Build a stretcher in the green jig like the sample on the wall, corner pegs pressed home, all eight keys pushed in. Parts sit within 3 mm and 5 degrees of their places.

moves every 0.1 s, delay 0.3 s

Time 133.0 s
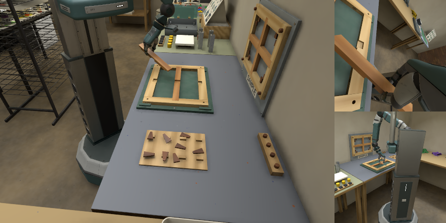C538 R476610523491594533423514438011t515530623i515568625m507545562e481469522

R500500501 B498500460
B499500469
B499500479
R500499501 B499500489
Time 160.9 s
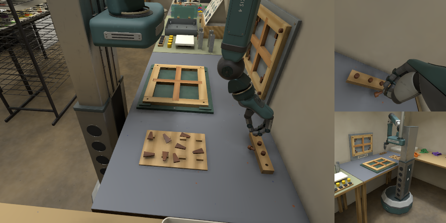C538 R570615379500600500589500454000t517545621i523554623m506553623e539475391

R472501560501486500500
R472500560501484500500t499494502m500503501
R480500542500488500500
R492501519
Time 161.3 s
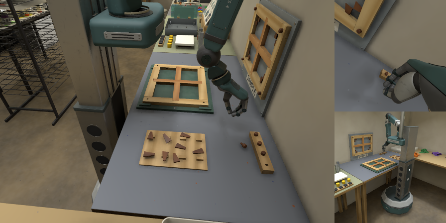C538 R558616404500600500596500471004t515538624i524558626m506557625e545476404

hold
hold
hold
R500500500i500501500
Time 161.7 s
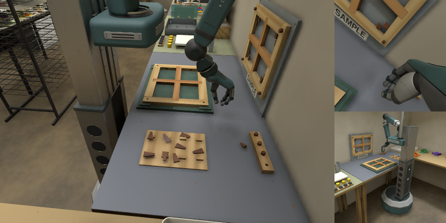C538 R553616415500600500598500482007t515536625i524557626m506558625e548478412

Rt500495501i500507501m500497498
Rt500480503i499523503m499487485
Rt500464501i496537501m499483466
Rt500459498i492539497m500490458
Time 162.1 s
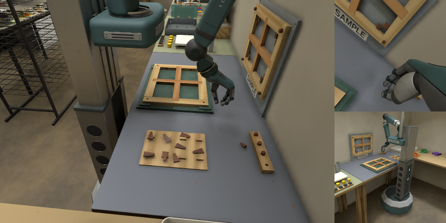C538 R553616415500600500598500482008t515535625i524559626m506558625e548478412

Rt500469496i493527495m501498467
Ri495513496m501501484
hold
Rm500501497
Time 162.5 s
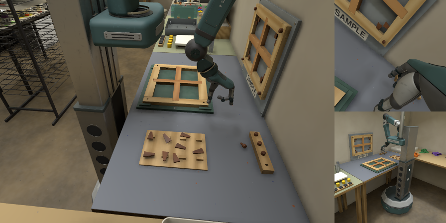C538 R553616415500600500598500482062t515494625i518602625m506542582e548478412

Rt500509501i499495501
R502502496498498499500t500515501i499489501m500501498
R505503491496497499500t500514501i499488501
R506504489495496499500t500511500i500487500
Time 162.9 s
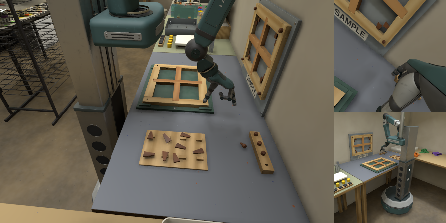C538 R553616415500600500598500482069t515490624i516604624m506543575e548478412

R506504489495496499500t500511500i500487500
R506504489494496498500t500513500i500487500
R505505489494496499500t500512500i500487500
R505505489495496499500t500510500i500488500
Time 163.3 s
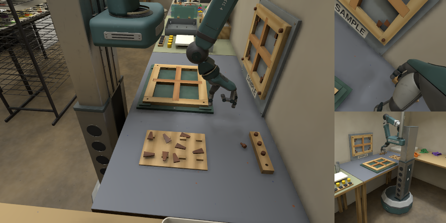C538 R555617411501600493599498487044t515507625i515588625m506544575e549480409

R506504489495496499500t500509500i500488500
R506504489494496499500t500508500i500495500
R506505489494496499500t500503500i500495500
R506505489494496499500t500504500
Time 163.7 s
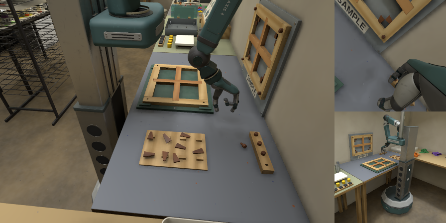C538 R557619407503599486600496492025t515519625i515574625m506543574e549482407

R506504489494496499500t501505499i501494499m500500499
R506504489494497499500t502519495i503481495m500500497
R505505489494497499500t501508498i501493498m500500499
R505505490494496499500t500496501i499504501m500500501
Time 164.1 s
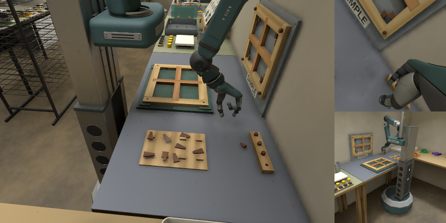C538 R560621401505597476600494500015t515526625i515568625m506543574e549485404

R506504490494496499500i498511503
R506504489494496500500t499492502
R505505489494496500500
R505505489494496499500
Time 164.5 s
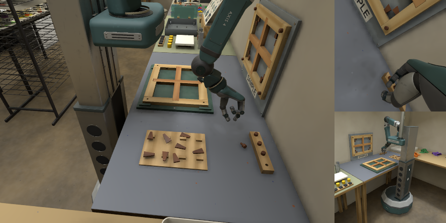C538 R563623396508595468600493506010t516529624i516564625m506543574e549488401

R506504489494496499500
R506504489494496500500
R506505489494496500500
R506505489494496500500
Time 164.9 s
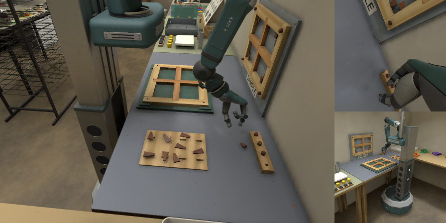C538 R565625391510591460599494512014t515526625i515567625m506543574e549491399

R506505489493496500500
R505505490493496500500
R505505490494496499500
R506504489494497500500
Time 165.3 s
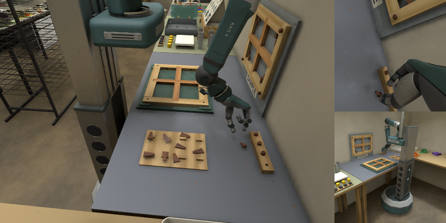C538 R567627387512588454598496517014t515526625i515567625m506543574e549493397

R506505489493497500500
R505506490493496500500
R505506490494497500500
R504509493496498500500
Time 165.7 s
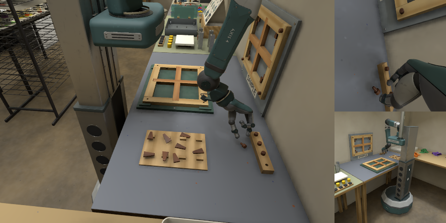C538 R570629381515582445597498524014t515526625i515567625m506543574e549497394

R502511496498499500500
R500508498
hold
hold
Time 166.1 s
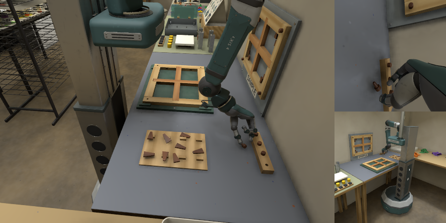C538 R572633378517579441596500527014t515526625i515567625m506543574e549502393

hold
R502504501502501501500
R503508500504502501500
R502510500503502501500
R500509500
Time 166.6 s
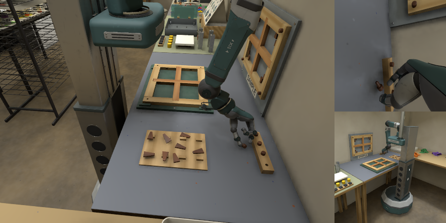C538 R572634378517579441596500527014t515526625i515567625m506543574e549503393

R499506501
hold
hold
hold
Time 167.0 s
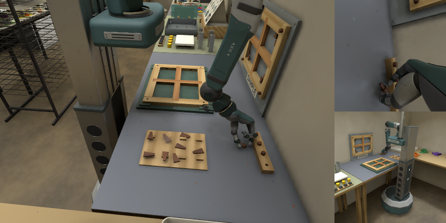C538 R572638378514581443597500525014t515526625i515567625m506543574e549505393

Rt500507500i500495500
hold
Ri500495500
Rt500501500i500499500
Rt500505499i500495499m500500499
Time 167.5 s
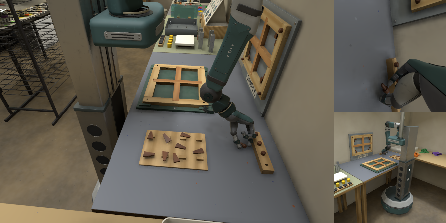C538 R572638378514581443597500525008t515530625i516564625m506543574e549505393

Rt500502500i500497500m500500501
Rt500504499i500496499m500500499
Rt500507498i501493498m500500497
hold
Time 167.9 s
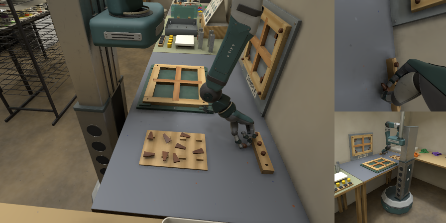C538 R572638378514581443597500525003t515534624i515561625m506543574e549505393

Rt500508498i501493498m500500497
Rm500500497
Rm500500497
Rt501507498m500500497
hold
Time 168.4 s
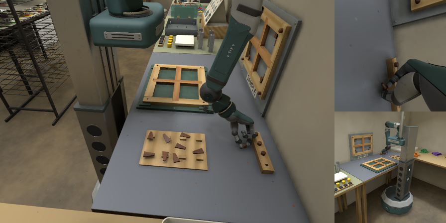C538 R572638378514581443597500525002t515535624i516560625m506544570e549505393

R500497500m500500497
R500493500
R500489500
R500488500m500500497
R500488500
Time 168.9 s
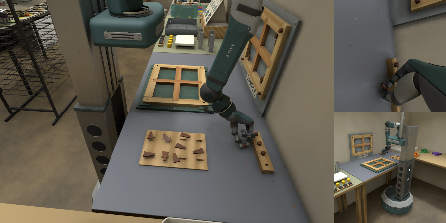C538 R572637378514581443597500525002t515535624i516560625m506544567e549504393

R500489499
R499492499m500501499
R500496500
R500499500
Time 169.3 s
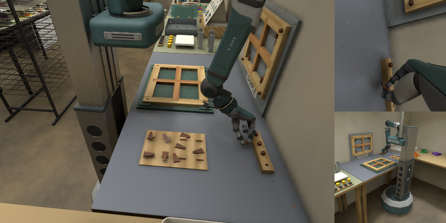C538 R572632378514581443597500525002t515535624i516560625m506544564e549499393

hold
hold
R498500502505505499500
R496500505511510498500
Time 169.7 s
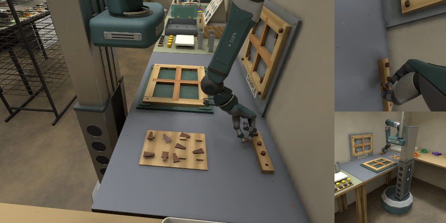C538 R572630378514581443597500525002t515535624i516560625m506545563e548498393

R494500507514513497500
R494500507515514496500
R494501507516515496500
R494501507516515496500
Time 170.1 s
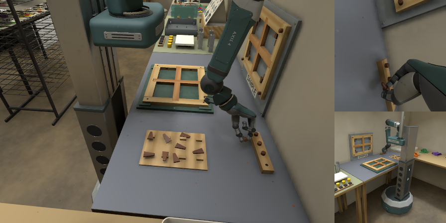C538 R571631380511587453599495513002t515535624i516560625m506545563e548497393

R493501507515515497500
R493501507515515497500
R493502507515515497500
R493502507515515496500
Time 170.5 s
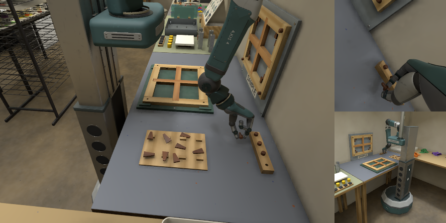C538 R568631384508596472599488489002t515535624i516560625m506545563e548496392

R492502507515516496500
R492502507515516497500
R493502507515516497500
R493502507514516497500
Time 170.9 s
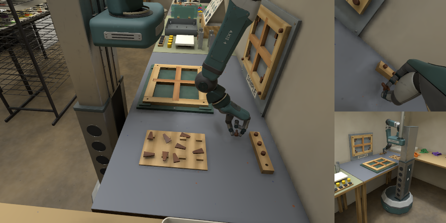C538 R565632388510599491592488464002t515535624i516560625m506545563e548497392

R492502507514516497500
R492503507514516497500
R492505507512514497500
R494508506510511498500
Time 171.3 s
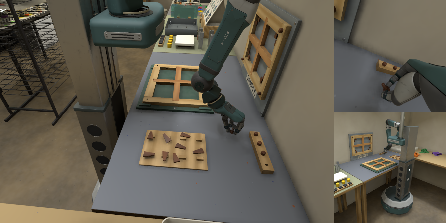C538 R562633392515598510580493441002t515535624i516560625m506545563e548498392

R497510503506507499500
R499510501502503499500
R499506500
R500501500500500500500
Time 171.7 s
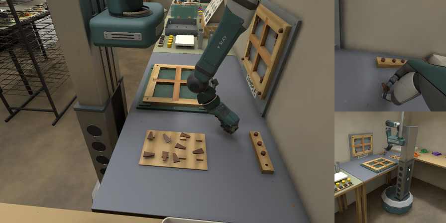C538 R560636395522595521569500428003t515535624i516560625m506545563e549502392

R500500500
hold
Rt500505498i501494498
Rt500502500i500498500
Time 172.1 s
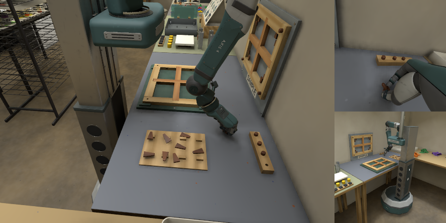C538 R560637395522595521569500427003t515535624i516560625m506545563e549504392

Rt500499500i500501500
Rt500497500i500503500
Rt500495500i500505500
Rt500492500i499508500m500498503
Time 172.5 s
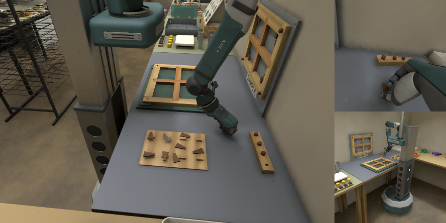C538 R560638395522595521569500428004t515534625i515561626m506545563e549504392

Rt500494500i499505500m500499507
Rm500499505
Rm500500503
Rm500500502
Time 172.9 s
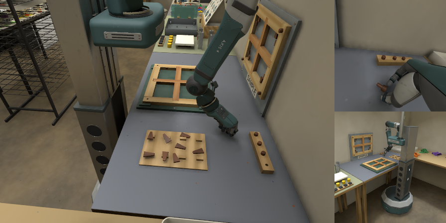C538 R560638395522595521569500428012t515528624i515567625m507544564e549504392

Rm500500502
Rm500500502
R500499500m500500502
R500496500m500500502
R500493500m500500502
R500491500m500500502
R500492500m500500502
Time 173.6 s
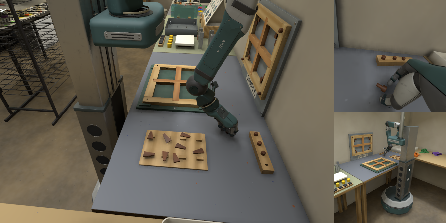C538 R560637395522595521569500428015t515526624i515568625m507543571e549503392

R500495500
Rm499501502
hold
hold
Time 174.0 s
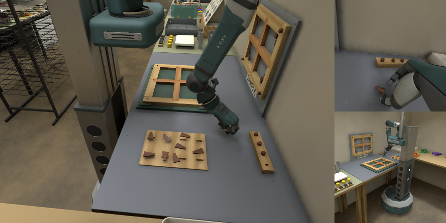C538 R560634395522595521569500428014t515526624i515568625m507543573e548500392

R502505502499498501500
R504509503499497501500
R504510503499498501500
R501509501
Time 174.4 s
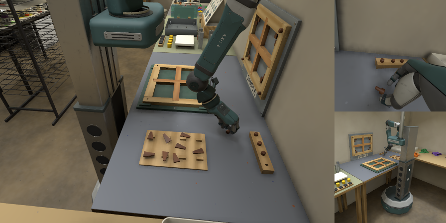C538 R560634395521595521570500428015t515526624i515568625m506543574e548500392

R500506500
R500502500500500500500
hold
hold
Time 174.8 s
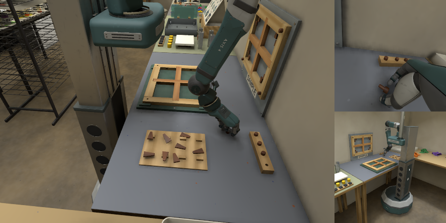C538 R561638396520596521571500430015t515526624i515568625m506543574e549503393

Rt500504500i500495500
hold
Rt500505500i500494500
Rt500505500i501494500
Ri501494500
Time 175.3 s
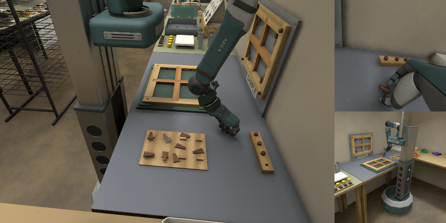C538 R561638396520596521571500430012t515527624i515566626m506544574e549503393

Rt500504500
Rt500503499i501494498m500500499
Rt500507498i501490497m500500497
Rt500507498i501490497
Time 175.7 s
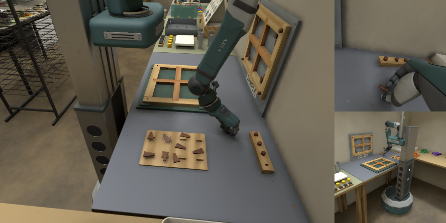C538 R561638395521596521571500430006t516532624i516562626m506544574e549503393

Rm500500497
Rm500500497
Ri501493498m500500497
Rm500500497
hold
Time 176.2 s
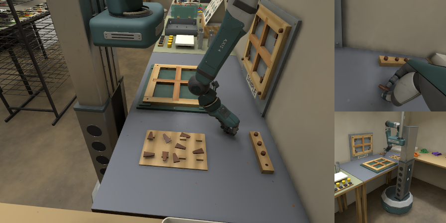C538 R561638396520596521571500430002t516534624i516559625m506544570e549503393

R499501500501502498500m500500497
R498500500504507494500
R497499500506511491500m500500497
R497499499508513489500i501494498m500500497
R497500499508513488500t501505499i501495499
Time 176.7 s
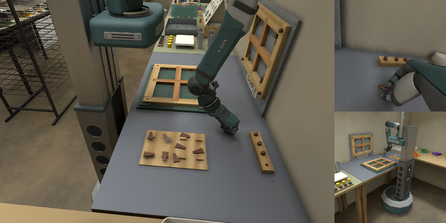C538 R561638396525594522568499427003t515534624i516559625m506544567e549505393

R497501500508512487500t500503499i500497499m501500500
R497502500508512487500m500500502
R497502500509512487500m500500503
R497503499508510489500t501504499
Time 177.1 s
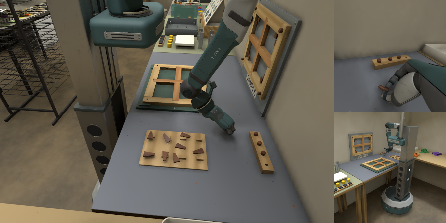C538 R561637396545586526553498415003t515533624i516559626m506544564e549512392

R498503499506507491500
R499503500504504495500
R500501500502502498500
hold
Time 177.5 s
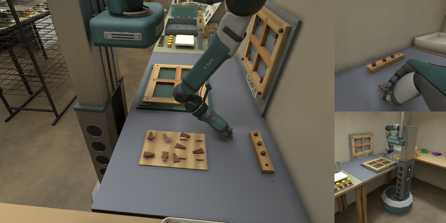C538 R560638396561575527541499409003t515533624i516559625m506544567e548520391

hold
Rt500503499i500497499m500500501
Rt500501500i500499500
Rt500499500i500501500m500500499
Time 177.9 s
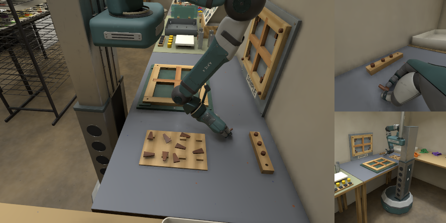C538 R560638396564572527538500408003t516533624i516559625m506544567e548522391

Rt500497500i500503500m500500499
Rt500495500i500505500
Rt500493500i500507500m500499503
Rt500496500m500499505
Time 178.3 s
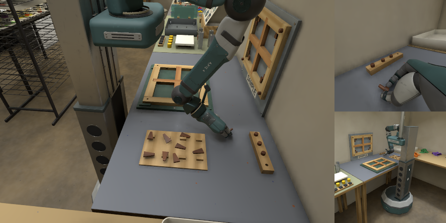C538 R560638396564572527538500408005t516532624i516560625m506544567e548522391

Ri499503500m500500505
Rm500500504
hold
Rm500500502
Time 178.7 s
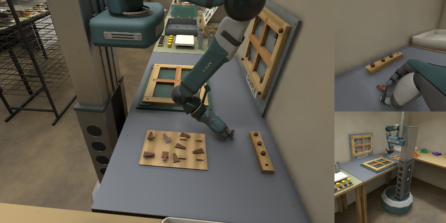C538 R560638396564572527538500408013t516527624i516567625m506543571e548522391

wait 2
R501501500501501497500
R503502500502503494500
R504503500503503494500
R504503501503502494500t499500500
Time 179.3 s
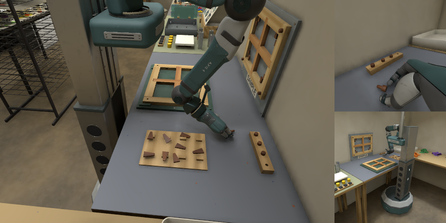C538 R560638396564572527538500408014t516526624i515567625m506543574e548523391

Ri500501500
hold
hold
hold
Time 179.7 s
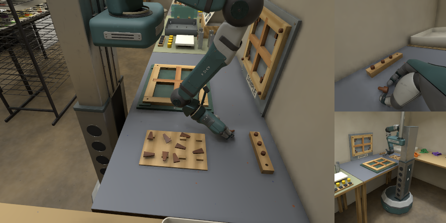C538 R562638396571565527535500406013t516527624i515566625m506543574e548527392

Rt499504500i500496500
R500501500500500500500
hold
Rt499504500i500495500
hold
R500501500t499504500i500496500
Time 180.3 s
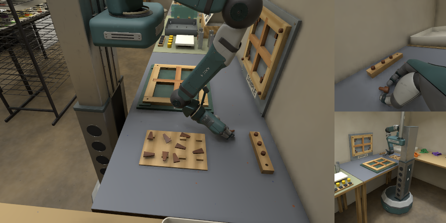C538 R562638396572564527535500406010t516529624i516564625m506543574e548527392

Rt499501500
Rt500505498i501494498m500500499
Rt499508498i501491498m500500497
R500501500i501492498
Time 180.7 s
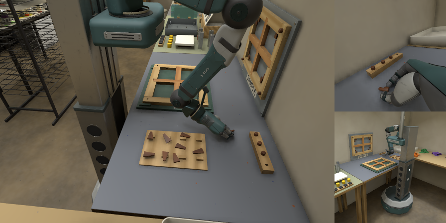C538 R562638396572564527535500406005t516532624i516561626m506543574e548527392

Rt499506498i500494498m500500497
Rt500506498i501494498m500500497
Rm500500497
Rm500500497
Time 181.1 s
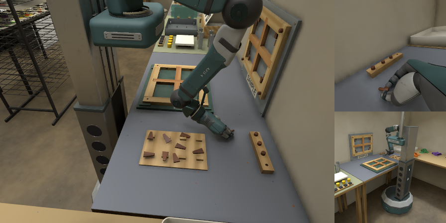C538 R562638396572564527535500406002t516533624i516558625m507544570e548527392

Rm500500497
hold
R500497500m500500497
R500491500
R500486500t500505499i501495499m500501497
R501484500t499503499i500497499m500501499
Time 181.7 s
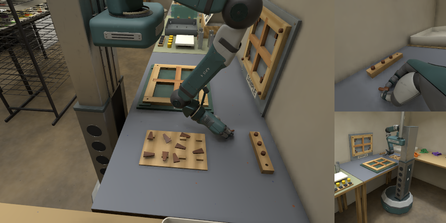C538 R562638396572564527535500406003t516533624i516558625m507544566e548527392

R500484500t499502500i500498499m500500501
R500484500m500500503
R500488500t500503499m500499503
hold
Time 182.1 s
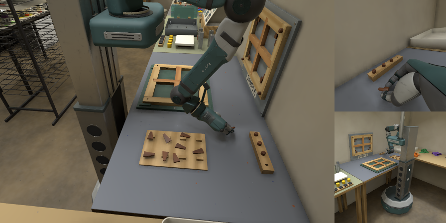C538 R562633396572564527535500406003t516533624i516559625m507545564e549521392

hold
hold
R500484504499498501500
R500471509497495502500
